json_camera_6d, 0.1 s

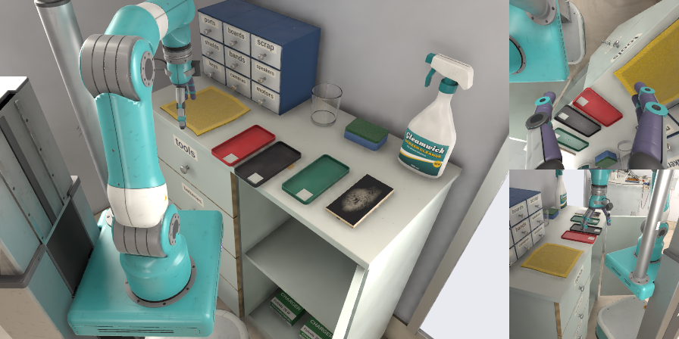R -160 -143 913, 1 75 66, 0 -66 75, 106, tips 0 -61 123, 10 59 124, -10 59 124. Camera 1478, -1 -75 -66
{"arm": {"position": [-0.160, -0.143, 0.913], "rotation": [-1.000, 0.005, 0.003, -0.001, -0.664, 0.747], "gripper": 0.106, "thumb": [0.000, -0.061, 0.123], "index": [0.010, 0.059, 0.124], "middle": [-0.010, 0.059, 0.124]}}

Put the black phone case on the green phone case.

{"arm": {"position": [-0.133, -0.129, 0.913], "rotation": [-0.994, 0.078, -0.080, -0.111, -0.660, 0.743], "gripper": 0.096, "thumb": [0.000, -0.056, 0.124], "index": [0.010, 0.055, 0.125], "middle": [-0.010, 0.055, 0.125]}}
